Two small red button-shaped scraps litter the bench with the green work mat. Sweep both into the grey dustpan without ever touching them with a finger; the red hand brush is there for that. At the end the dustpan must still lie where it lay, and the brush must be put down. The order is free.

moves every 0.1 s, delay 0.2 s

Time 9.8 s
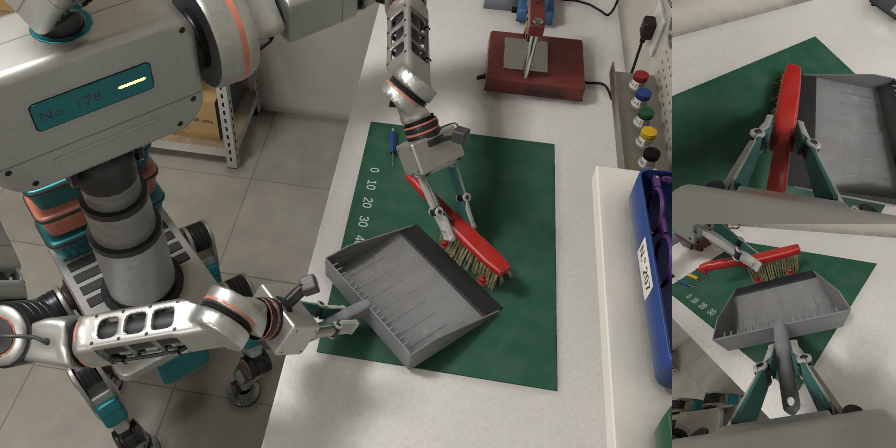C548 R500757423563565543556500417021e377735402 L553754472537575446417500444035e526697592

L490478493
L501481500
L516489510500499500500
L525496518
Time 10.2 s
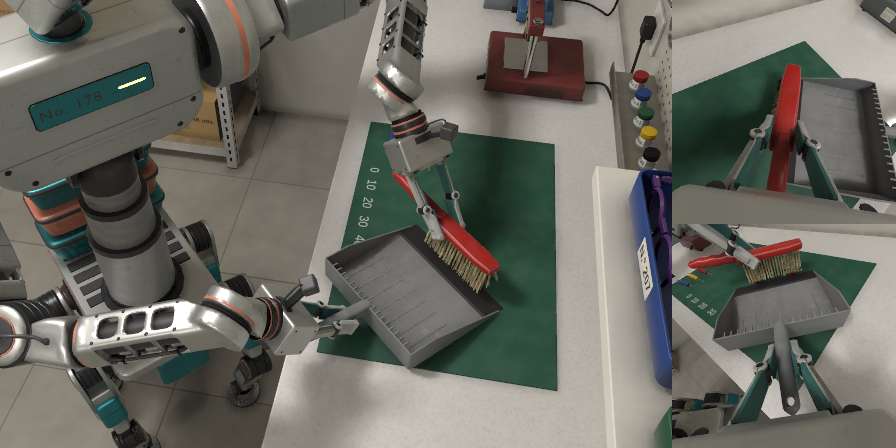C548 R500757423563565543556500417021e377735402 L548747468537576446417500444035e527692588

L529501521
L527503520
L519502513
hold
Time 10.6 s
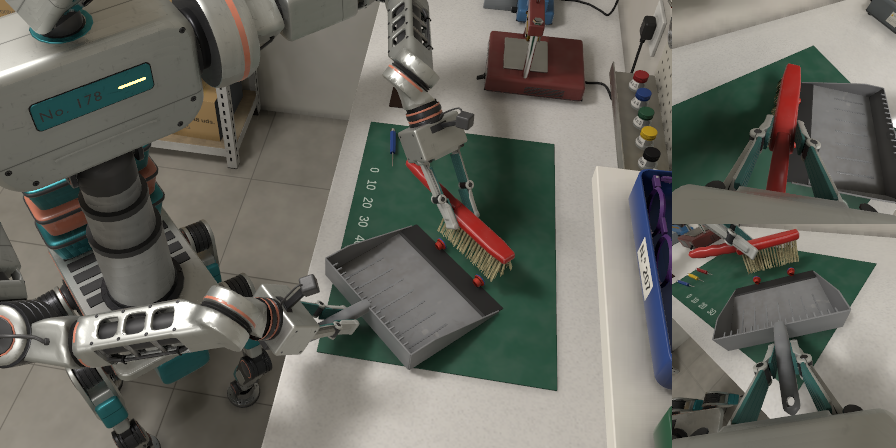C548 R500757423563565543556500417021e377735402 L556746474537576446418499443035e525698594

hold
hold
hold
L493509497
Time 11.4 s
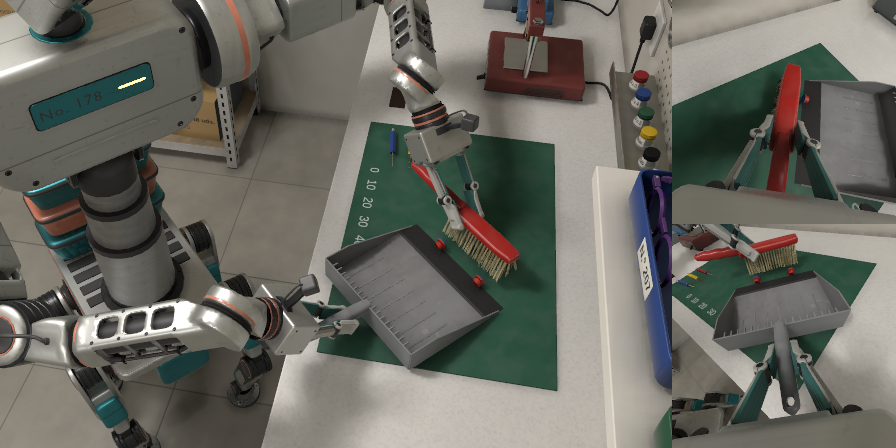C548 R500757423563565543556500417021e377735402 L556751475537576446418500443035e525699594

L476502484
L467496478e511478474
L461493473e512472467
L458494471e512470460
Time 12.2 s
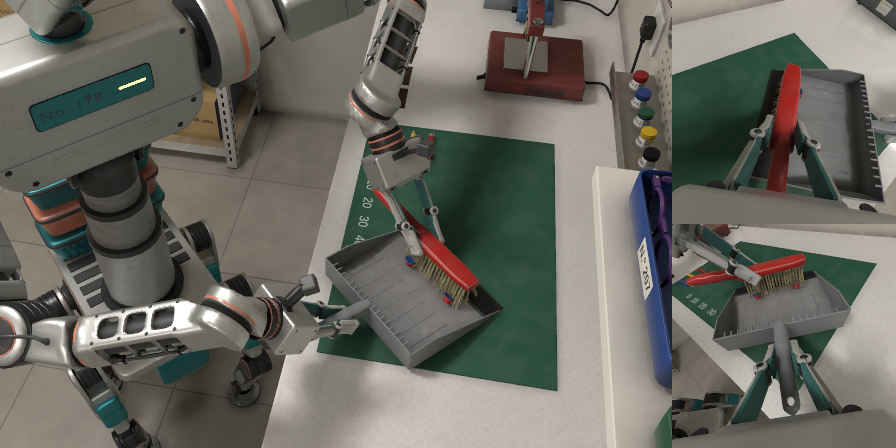C548 R500757423563565543556500417021e377735402 L535752460538576447418500443035e531684575

L507479505e495493512
L523474517
L535477525
L540486529
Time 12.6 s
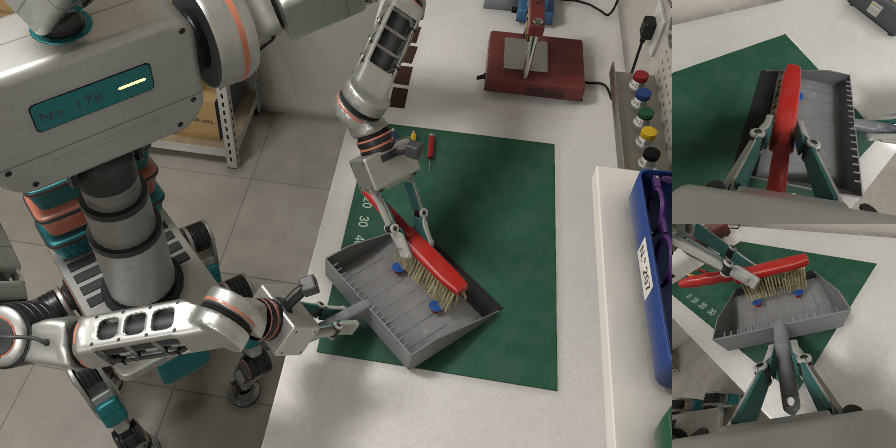C548 R500757423563565543556500417021e377735402 L535747460537576446418500443035e530681576

L540493528
L528498520
hold
hold
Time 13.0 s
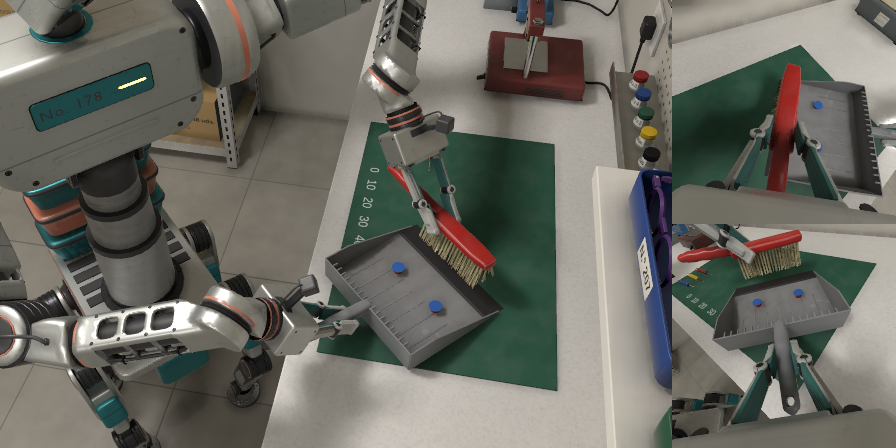C548 R500757423563565543556500417021e377735402 L546743468537576446418499443035e528689587

hold
hold
R494500499500498501500 L504500509500496500500
R487501497500494501500 L508501519500491500500
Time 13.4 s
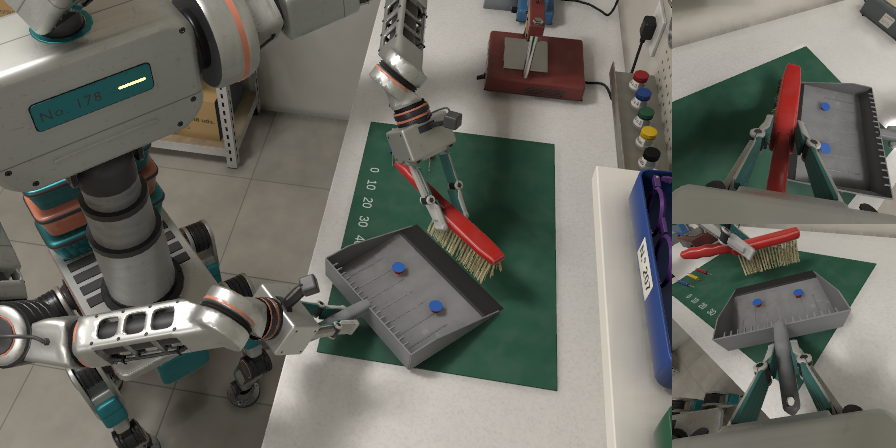C548 R500757423563565543556500417021e377735402 L548743470537576446418500443035e527692590

R477501495500489501500 L513501532499484500500
R470500494500485500500 L516502540499480499500
R467499493500484500500 L518503545500478499500
R467499493500484500500 L519503547500477500500
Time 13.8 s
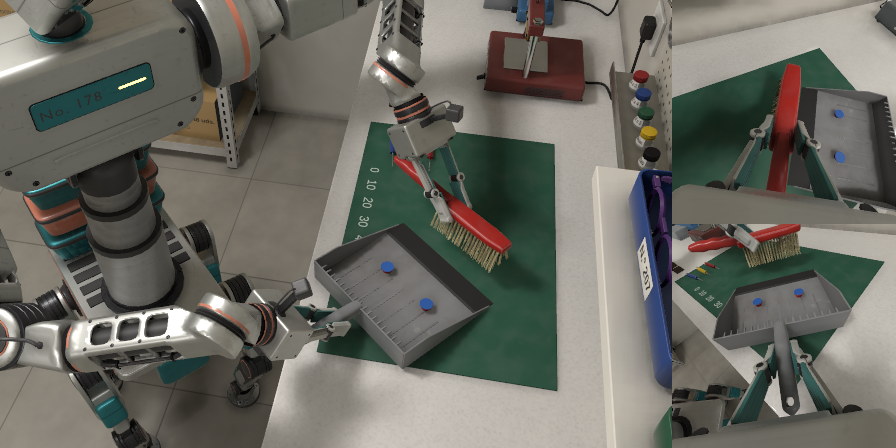C548 R494757422558565549564500424021e374734400 L552744479545575452427499432035e524699595

R473499495500486500500 L519503548501477500500
R479499497500490500500 L519503549501476500500
R488499498500494500500 L520503549501476500500
L519503548500477500500e488513513
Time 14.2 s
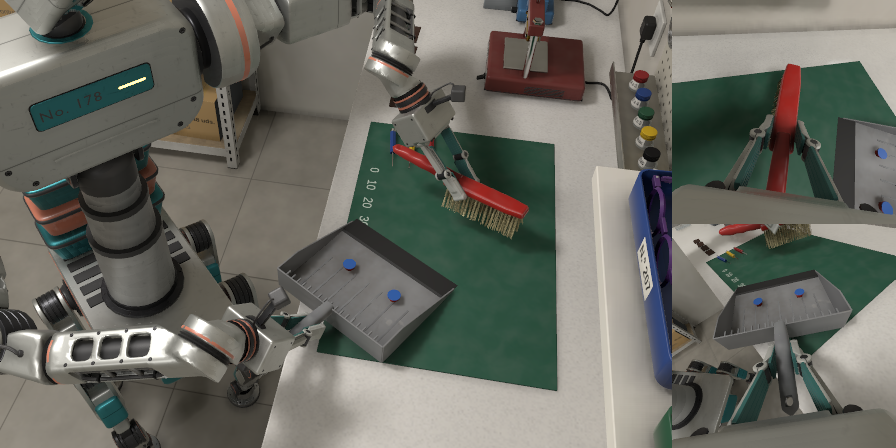C548 R485757420550565557576500435021e371732396 L558745493554575463445499417035e521708600

L517503543500480499500e490499512
L514504537501483499500e492485514
Re501503502 L511505529501485499500e496478510
L508510522501489500500e497478507
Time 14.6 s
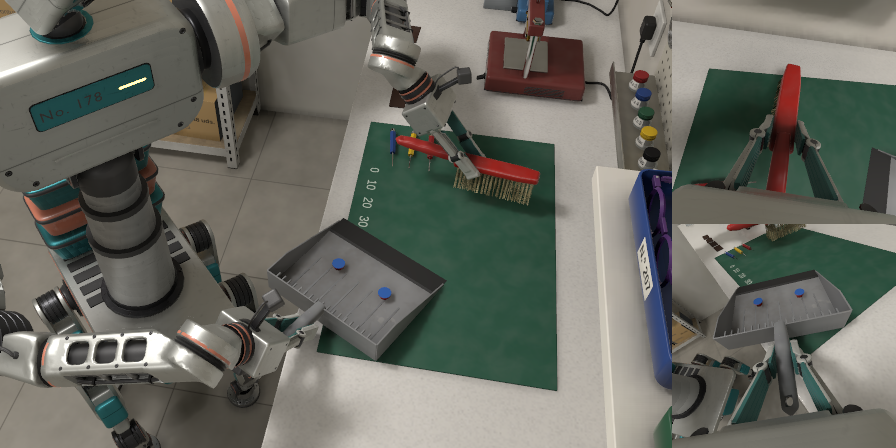C548 R483757419548565559578500437021e370732395 L565747510562575479470499405035e516713606

L506516515500492500500e498482505
L504519508
L502517504500498500500
hold
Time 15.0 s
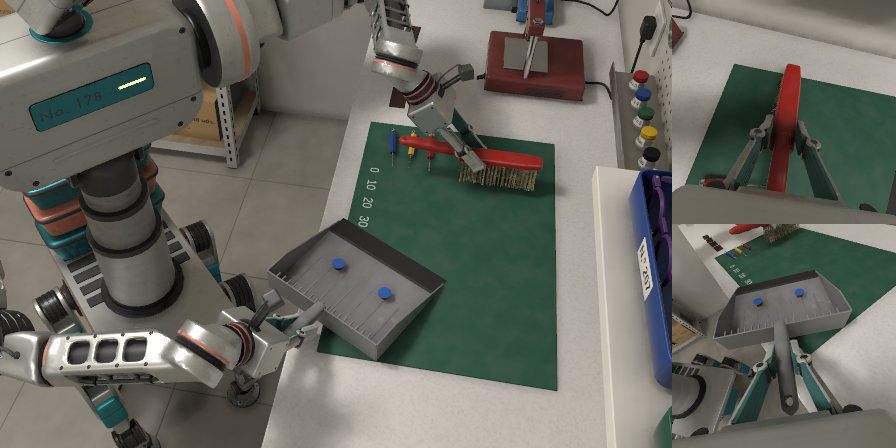C548 R483757419548565559578500437021e370732396 L567751516564576487480500402035e515707608

L500504501
hold
hold
hold
hold
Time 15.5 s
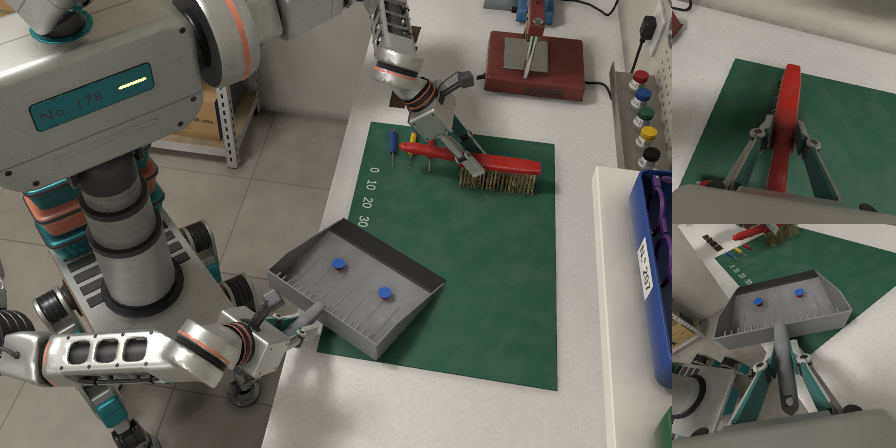C548 R483757419548565559578500437021e370732396 L567754516564576487481500402035e515706608

L499500500
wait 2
R500500500500500500540 L500500500500500500534
R500500500500500500540
R500500500500500500540
R500500500500500500540
R500500500500500500532
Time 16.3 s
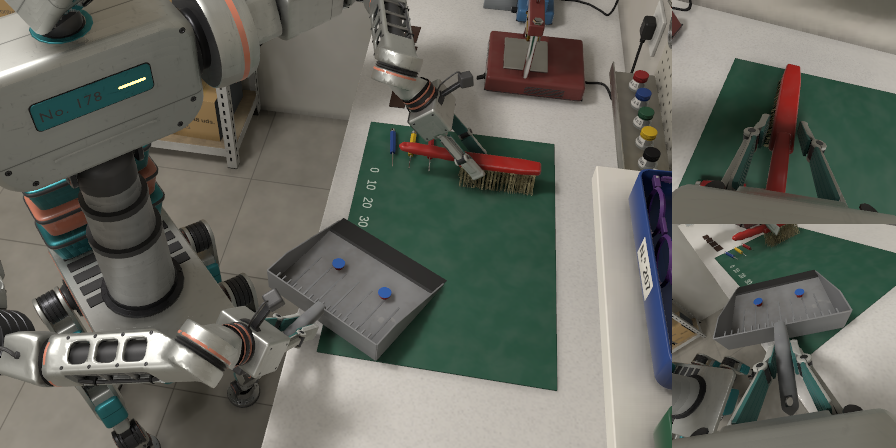C548 R483757419548565559578500437037e371732396 L567754516564576487481500402070e515706608

hold
R500499500500500500507 L500500500500500500506
R497492497 L496492501
R494480493500500500516 L490481502500500500517
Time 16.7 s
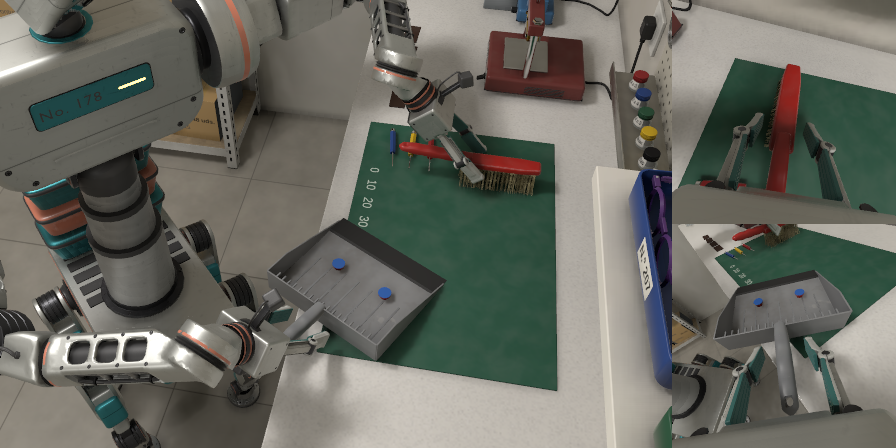C548 R483757419548565559578500437076e371732396 L567754516564576487481500402075e515706608

R489464487 L483465503500500499500
R485451482500500500537 L476452504500500499537
R482445478 L473445504
R481443476500500500539 L470443505501500500538
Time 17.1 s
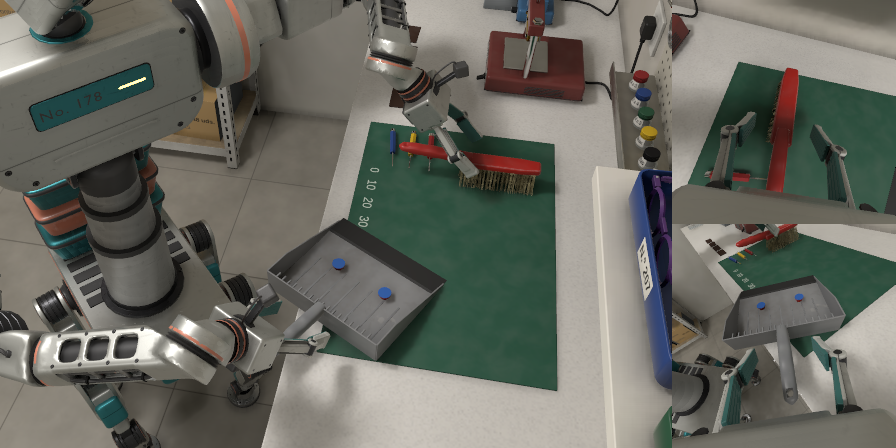C548 R480747416548565559578500437105e369727393 L563745517565575487481499402106e514707609

R483449478 L472450505
R486458482 L476458504
R490472488 L484473503
L492486502
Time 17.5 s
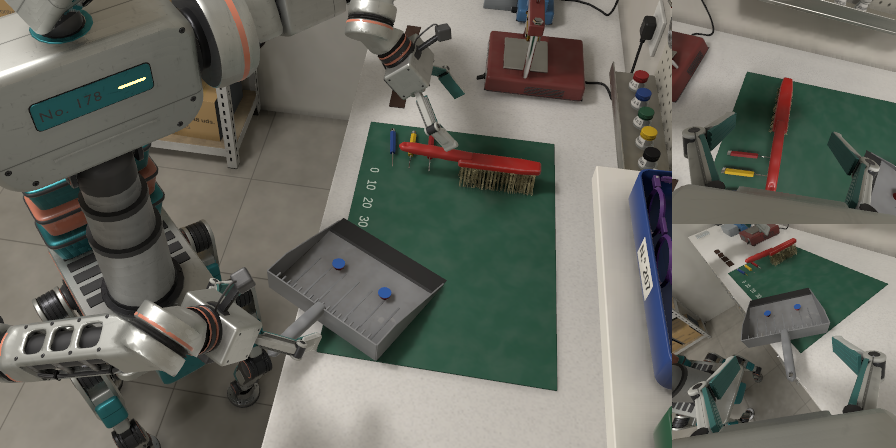C548 R474729408548565559578500437144e365716388 L553727519565575487480500402144e516705607

hold
hold
hold
hold
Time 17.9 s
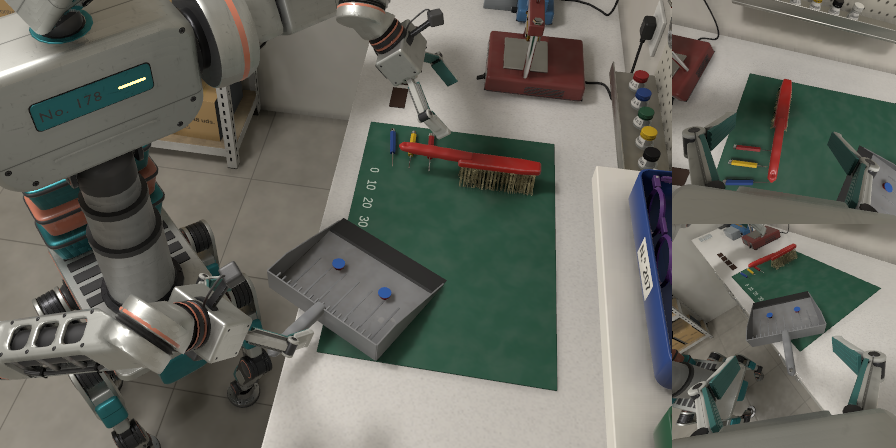C548 R473726407548565559578500437144e365714387 L551724519565575487481500402143e517704606

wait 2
L501499500
hold
L501499500
L501500500
hold
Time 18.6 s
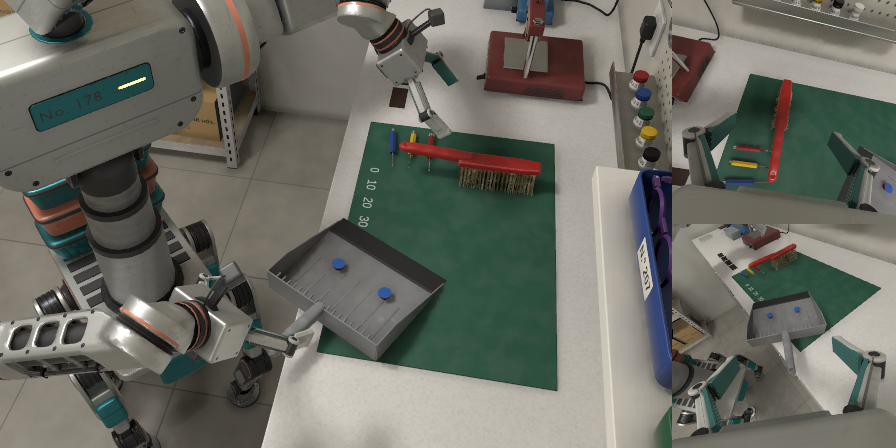C548 R473726407548565559578500437144e365714387 L551723519565575488481500402144e517704606

hold
hold
hold
hold
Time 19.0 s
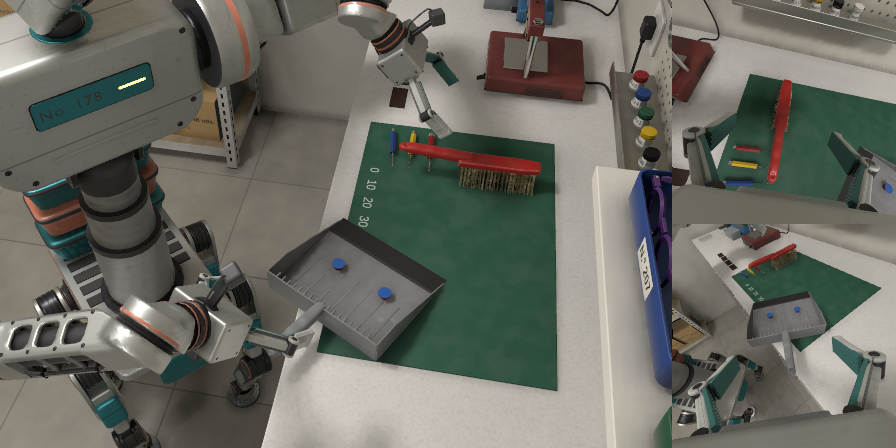C548 R473726407548565559578500437144e365714387 L551723519565575488481500402144e517704606

hold
hold
hold
hold
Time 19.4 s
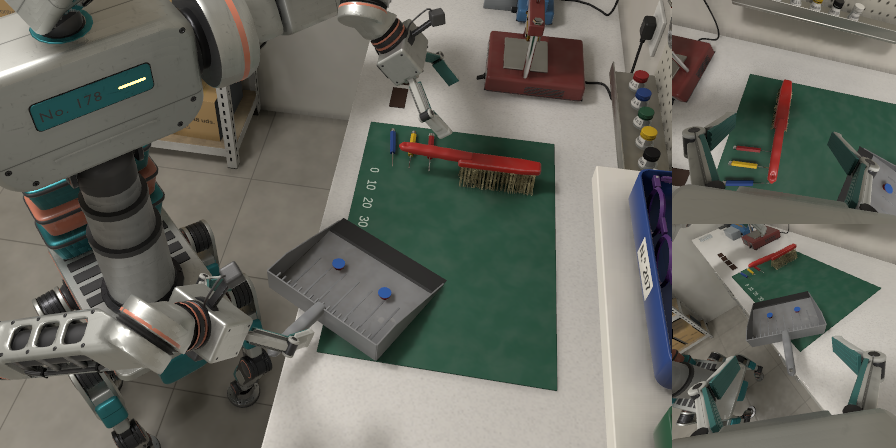C548 R473726407548565559578500437144e365714387 L551723519565575488481500402144e517704606

done
